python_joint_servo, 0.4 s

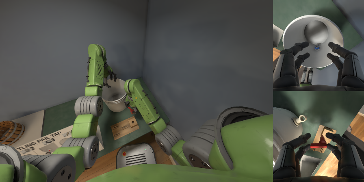R joints -26 -30 80 63 122 149 -71, 404 -24 185, -2 6 -100, -79 -61 -2, 40, tips 18 -28 147, 18 28 146, -18 31 147, -18 -31 147. L joints -7 24 61 29 117 157 -96, 599 120 278, -5 -7 -100, 80 -60 0, 52, tips 18 34 147, 18 -34 147, -18 -34 147, -18 34 147. Torso joints 725. Base. Camera 105 -11 821, 57 -9 -82, -15 -99 0
right.servo_j([-0.455, -0.523, 1.403, 1.108, 2.135, 2.605, -1.242])
right.gripper.move(0.040)
right.move_thumb(0.018, -0.028, 0.147)
right.move_index(0.018, 0.028, 0.146)
right.move_middle(-0.018, 0.031, 0.147)
right.move_ring(-0.018, -0.031, 0.147)
left.servo_j([-0.113, 0.419, 1.070, 0.498, 2.047, 2.733, -1.669])
left.gripper.move(0.052)
left.move_thumb(0.018, 0.034, 0.147)
left.move_index(0.018, -0.034, 0.147)
left.move_middle(-0.018, -0.034, 0.147)
left.move_ring(-0.018, 0.034, 0.147)
torso.move(0.725)
base.move(0.000, 0.000, 0.000)

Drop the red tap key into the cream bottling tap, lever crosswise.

right.servo_j([-0.356, -0.354, 1.297, 1.075, 2.162, 2.601, -0.637])
right.move_middle(-0.018, 0.016, 0.143)
right.move_ring(-0.018, -0.016, 0.143)
left.servo_j([-0.113, 0.421, 1.075, 0.491, 2.044, 2.737, -1.673])
left.move_ring(-0.018, 0.033, 0.146)
torso.move(0.723)
